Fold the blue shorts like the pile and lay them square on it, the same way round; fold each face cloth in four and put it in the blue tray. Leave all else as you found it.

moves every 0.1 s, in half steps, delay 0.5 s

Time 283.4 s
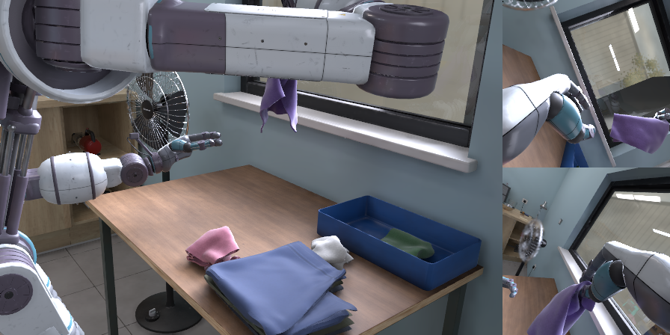C518 R526526581499588547498453588004t519542654i531565655m505568656e557511423 L477594601593474473473501404039t521472653i530412654m506412654e318610542

hold
hold
hold
hold
hold
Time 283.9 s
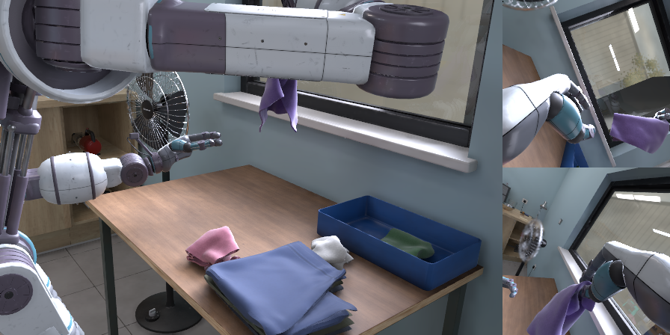C518 R526526581499588547498453588004t519542654i531565655m505568656e557511423 L477594601593474473473501404039t521472653i530412654m506412654e318610542

hold
hold
hold
hold
hold
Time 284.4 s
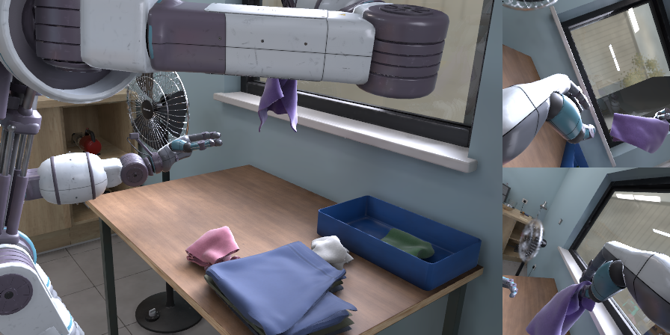C518 R526526581499588547498453588004t519542654i531565655m505568656e557511423 L477594601593474473472501404039t521472653i530412654m506412654e318610542

hold
hold
hold
hold
hold
hold
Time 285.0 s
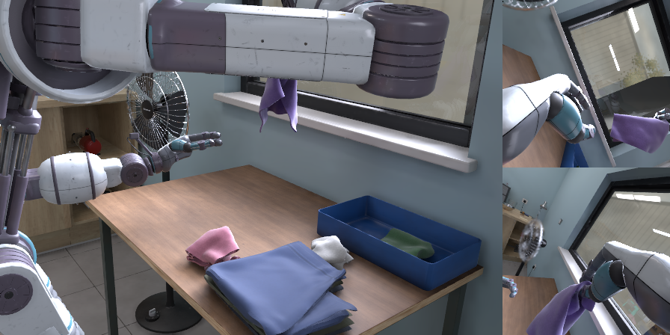C518 R526526581499588547498453588004t519542654i531565655m505568656e557511423 L477594601593474473473501404039t521472653i530412654m506412654e318610542

hold
hold
hold
hold
hold
